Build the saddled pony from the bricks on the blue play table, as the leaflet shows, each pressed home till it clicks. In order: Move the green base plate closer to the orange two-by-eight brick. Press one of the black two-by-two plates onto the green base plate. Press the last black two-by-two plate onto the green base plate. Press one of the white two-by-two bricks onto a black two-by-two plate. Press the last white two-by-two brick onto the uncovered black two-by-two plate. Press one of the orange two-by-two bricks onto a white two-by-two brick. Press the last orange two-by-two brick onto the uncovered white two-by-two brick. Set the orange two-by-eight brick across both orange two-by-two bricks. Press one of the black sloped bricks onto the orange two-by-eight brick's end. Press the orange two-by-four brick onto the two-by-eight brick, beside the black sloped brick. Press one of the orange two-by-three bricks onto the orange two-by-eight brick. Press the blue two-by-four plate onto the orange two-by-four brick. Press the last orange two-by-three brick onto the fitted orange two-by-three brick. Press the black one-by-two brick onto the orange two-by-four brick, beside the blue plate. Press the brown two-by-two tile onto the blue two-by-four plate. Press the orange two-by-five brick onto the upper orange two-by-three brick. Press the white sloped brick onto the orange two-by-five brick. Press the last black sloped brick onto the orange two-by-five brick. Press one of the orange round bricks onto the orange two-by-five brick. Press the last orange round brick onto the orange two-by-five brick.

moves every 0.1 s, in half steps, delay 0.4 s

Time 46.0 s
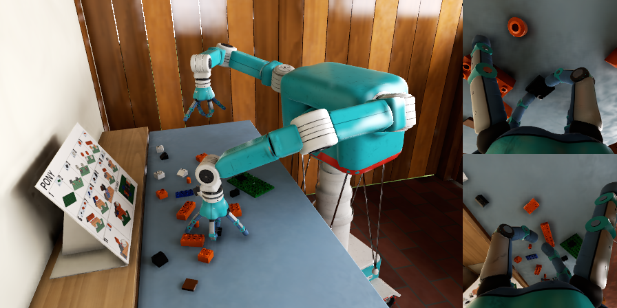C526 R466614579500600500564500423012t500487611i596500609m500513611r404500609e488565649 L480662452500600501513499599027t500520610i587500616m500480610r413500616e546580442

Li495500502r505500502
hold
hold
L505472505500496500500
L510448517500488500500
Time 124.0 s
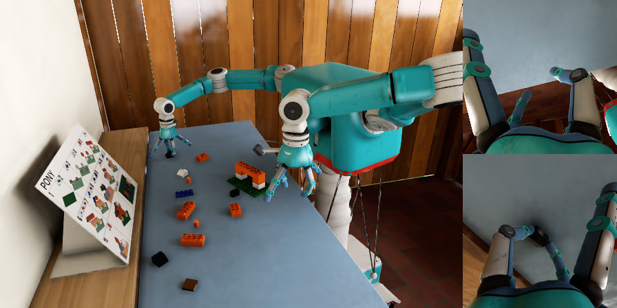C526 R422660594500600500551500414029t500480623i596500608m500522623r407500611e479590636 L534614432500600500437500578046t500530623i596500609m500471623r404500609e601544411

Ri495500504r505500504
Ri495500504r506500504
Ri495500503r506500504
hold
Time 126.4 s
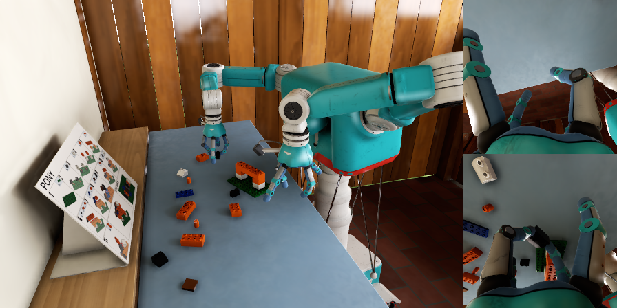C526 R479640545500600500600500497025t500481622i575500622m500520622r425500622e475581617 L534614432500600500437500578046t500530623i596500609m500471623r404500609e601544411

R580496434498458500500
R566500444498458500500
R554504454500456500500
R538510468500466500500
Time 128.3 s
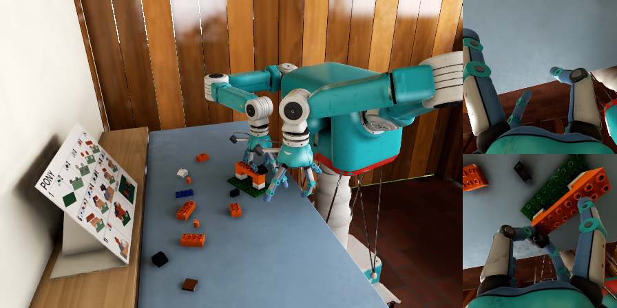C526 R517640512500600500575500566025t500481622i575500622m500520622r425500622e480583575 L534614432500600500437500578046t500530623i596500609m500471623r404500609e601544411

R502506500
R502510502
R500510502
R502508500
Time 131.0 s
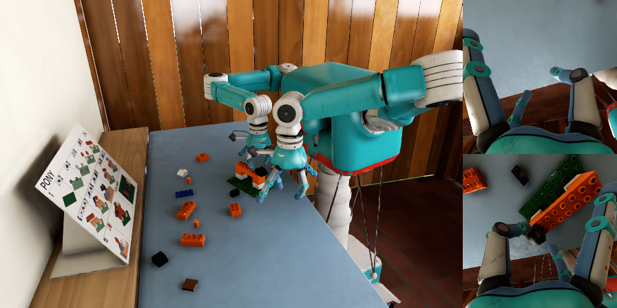C526 R516638515500600500575500566045t500471623i596500609m500529623r404500608e479581578 L528617433500600500442500581046t500530623i596500609m500471623r404500609e595544412

R439470603500508500500e506486625 L391548521500530502500
R439470603500508500500e516486622 L392548519500530500500
R439470601502508500500e527480618 L396546519500532500500
R439470601502508500500 L404542519500532502500
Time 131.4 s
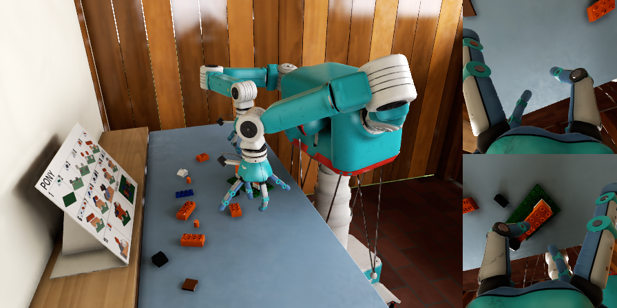C526 R504630533500600500578500562045t500471623i596500609m500529623r404500609e474576600 L507627437500600500461500592046t500530623i596500609m500471623r404500609e571547418

R441470602500508500500 L415538514500530502500
R441470598500508500500 L429532511500530502500
R447472591502508500500 L446528509500528502500
R453474577502508500500 L467522505500520502500
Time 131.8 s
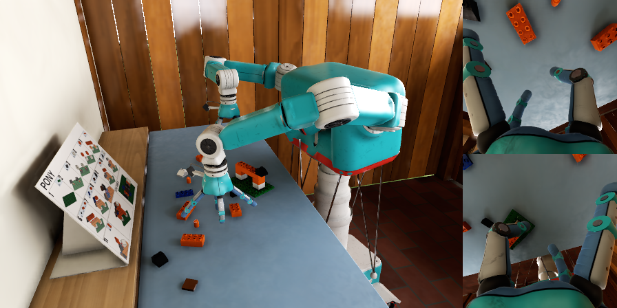C526 R490624556500600500582500557045t500471623i596500609m500529623r404500609e478572628 L482638441501600500485500599046t500530623i596500609m500471623r404500609e549560429

R461478565500508500500 L484518501500512502500
R472484550500506500500 L494510501
R480488535502504500500 L498504500
R491492519
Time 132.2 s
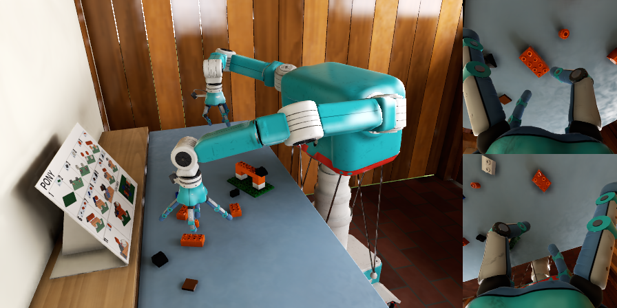C526 R476618577500600500586500552045t500471623i596500609m500529623r404500609e488569649 L466646444501600500508500600046t500530623i596500609m500471623r404500609e536575442

R497496506500502500500
L502496500
hold
hold
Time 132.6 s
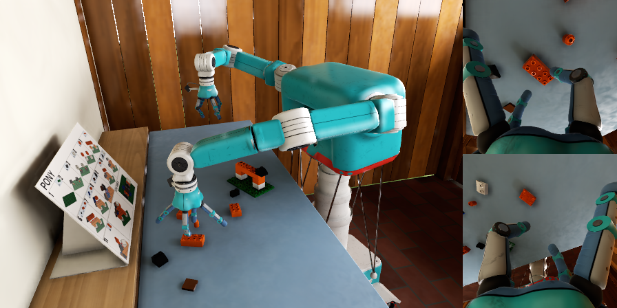C526 R470615588500600500588500548045t500471623i596500609m500529623r404500609e494568656 L464649444500600500513500599046t500530623i596500609m500471623r404500609e534579446

hold
L502512500
L502528500500502500500
L500536500
L500532500
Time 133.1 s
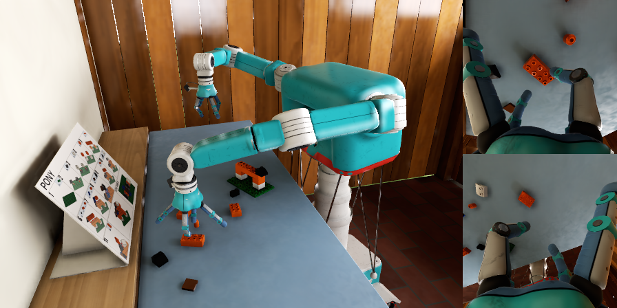C526 R469615589500600500588500547045t500471623i596500609m500529623r404500609e495568657 L464650444500600500513500599046t500530623i596500609m500471623r404500609e534579445

L502524500
L502516502
L502508500
hold
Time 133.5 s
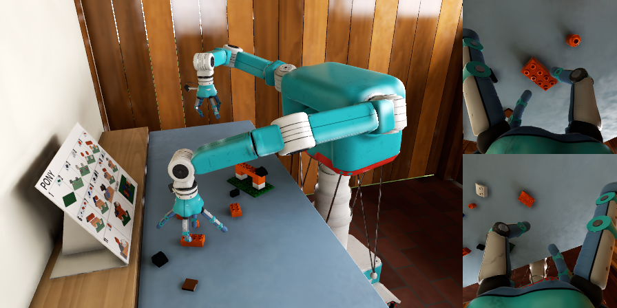C526 R469615589500600500588500547045t500471623i596500609m500529623r404500609e495568657 L463654444500600500514500599046t500530623i596500609m500471623r404500609e533583446

hold
hold
Lt500495500m500503501
Lt500494500m500504501
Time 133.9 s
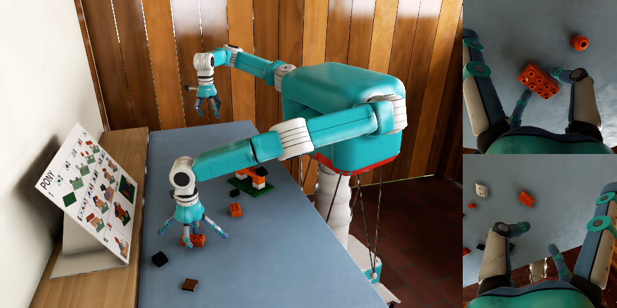C526 R469615589500600500588500547045t500471623i596500609m500529623r404500609e495568657 L463660444500600500514500599046t500530623i596500609m500471623r404500609e533586447

Lt500494499m500505500
Lt500494500m500506500
Lt500495500m500506500
Lt500495500m500506500
Lt500495500m500506500
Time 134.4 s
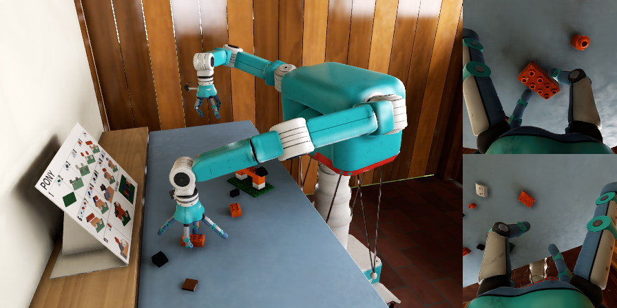C526 R469615589500600500588500547045t500471623i596500609m500529623r404500609e495568657 L464660444500600500514500599040t500526624i596500609m500472624r404500609e533586447

Lt500491496i499500501m500513494
Lt500483490i496500504m500526485r503500503
Lt500476484i495500504m500534475r506500505
Li495500504m500533477r506500505
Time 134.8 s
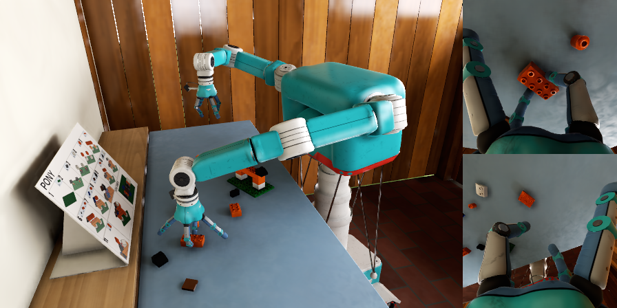C526 R469615589500600500588500547045t500471623i596500609m500529623r404500609e495568657 L464660444500600500514500599029t500520624i596500609m500478624r404500609e533586447

Lt500476486i495500504r505500504
Li495500504m500533478r505500504
Li494500504r505500503
hold
L502494502i495500503r503500502
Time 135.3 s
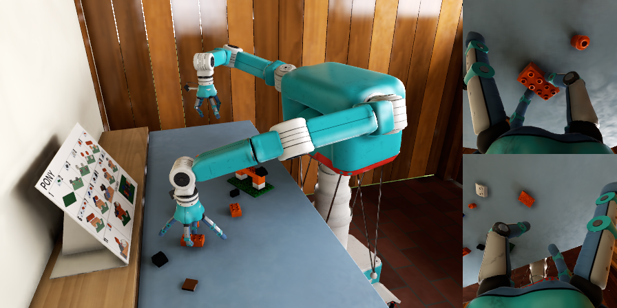C526 R469615589500600500588500547045t500471623i596500609m500529623r404500609e495568657 L463660444500600500514500599025t500518623i592500612m500480623r408500612e533586447

L508480513500504500500i495500503r505500503
L516462527500508500500
L530454550500514500500i496500502r503500502
L543452570500520500500r502500501
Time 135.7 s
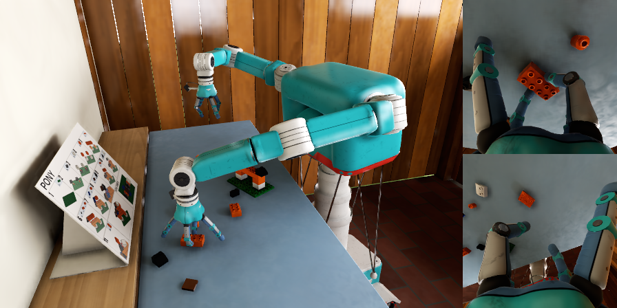C526 R469615589500600500588500547045t500471623i596500609m500529623r404500609e495568657 L464660444500600500514500599025t500518623i585500617m500480623r415500617e533586447

L553450584500522500500
L556450590500522500500i498500501e519428495
L558450593500524500500e513438504
L559452595500524500500i498500501r502500501e513446508
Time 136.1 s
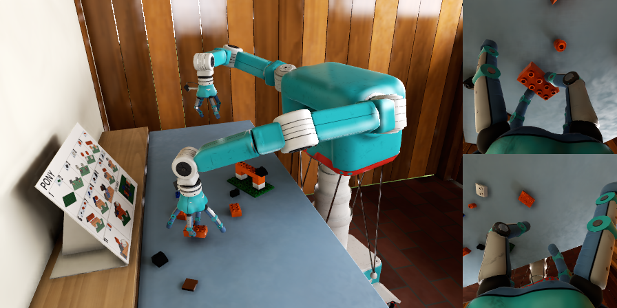C526 R469615589500600500588500547045t500471623i596500609m500529623r404500609e495568657 L467654450500600500520500598025t500518623i580500620m500480623r419500620e535578443

L559458595500522500500e507452517
L559464595500522498500e502458527
L561474599500524498500
L562482601500524500500
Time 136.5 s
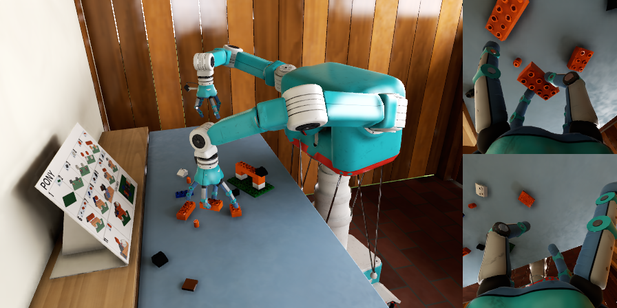C526 R469615589501600500588500547045t500471623i596500609m500529623r404500609e495568657 L479643469500600500537500593025t500518623i578500621m500480623r420500620e540563441

L561488599500522500500
L561488597500522498500
L557492588500524498500
L548498577500524500500
